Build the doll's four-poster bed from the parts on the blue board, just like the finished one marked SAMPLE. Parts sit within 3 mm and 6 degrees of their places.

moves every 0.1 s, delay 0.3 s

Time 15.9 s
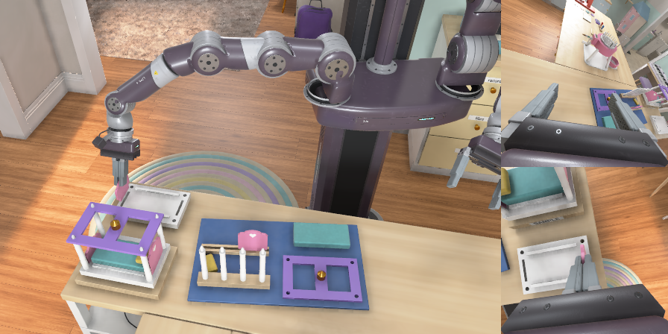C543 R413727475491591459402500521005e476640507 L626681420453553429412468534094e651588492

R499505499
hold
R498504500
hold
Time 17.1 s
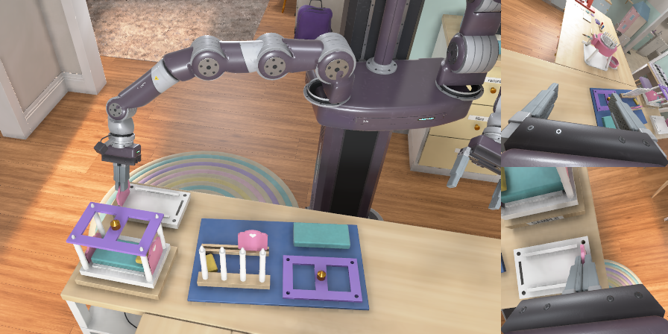C543 R413730473491591459402500521005e476643506 L626681420454553429412468534094e651588492

R498506501
R498505501
R498504501499500500525
hold
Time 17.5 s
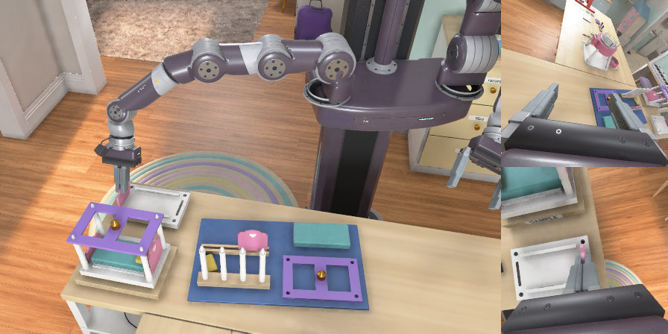C543 R413732473492591459402500521005e475645506 L626681420454553429412468534094e651588492

hold
hold
hold
hold
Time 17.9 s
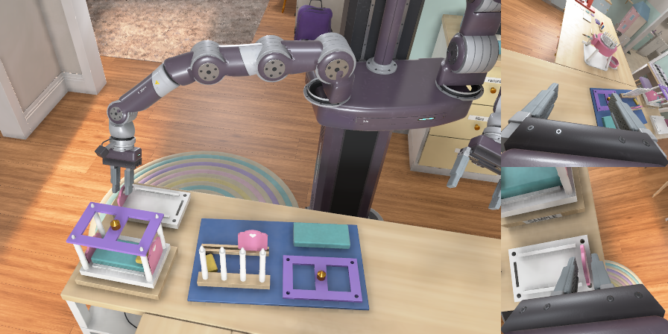C543 R413734473491590458402501521030e475647506 L626681420454553429412468534094e651588492

hold
hold
R498502500
hold
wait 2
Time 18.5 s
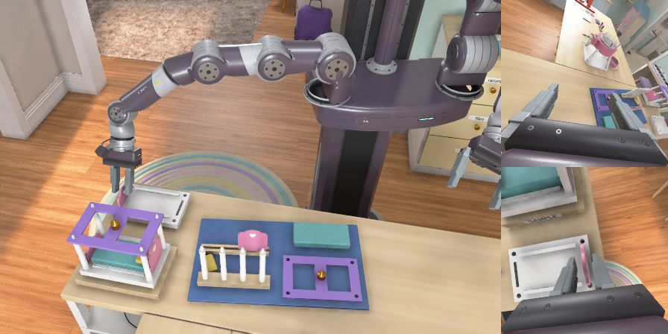C543 R413734474491590458402500521030e475646506 L626681420454553429412468534094e651588492

R499491500
R500479499500501500500
R507467498500503500500
R517461496501505499500
R527460493501508499500
